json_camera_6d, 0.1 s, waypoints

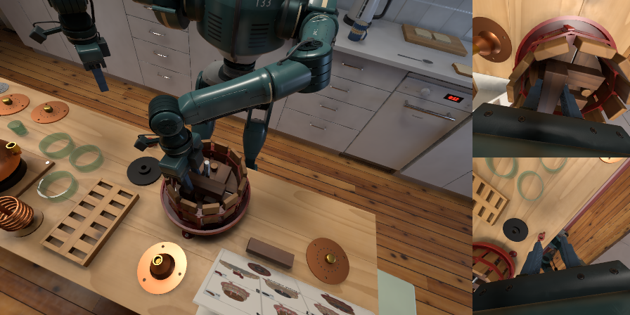R -380 -211 619, -14 59 79, -54 -72 44, 34. L -114 57 572, 9 65 75, 34 -73 59, 33. Base. Camera 653, 11 -59 -80
{"right": {"position": [-0.380, -0.211, 0.619], "rotation": [-0.832, 0.367, -0.416, -0.537, -0.718, 0.443], "gripper": 0.034}, "left": {"position": [-0.114, 0.057, 0.572], "rotation": [-0.935, -0.205, 0.288, 0.342, -0.731, 0.590], "gripper": 0.033}, "base": [0.000, 0.000, 0.000]}

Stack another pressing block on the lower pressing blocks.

{"right": {"position": [-0.380, -0.211, 0.618], "rotation": [-0.830, 0.376, -0.413, -0.544, -0.711, 0.445], "gripper": 0.034}, "left": {"position": [-0.114, 0.061, 0.577], "rotation": [-0.935, -0.205, 0.289, 0.343, -0.731, 0.590], "gripper": 0.043}, "base": [0.000, 0.000, 0.000]}
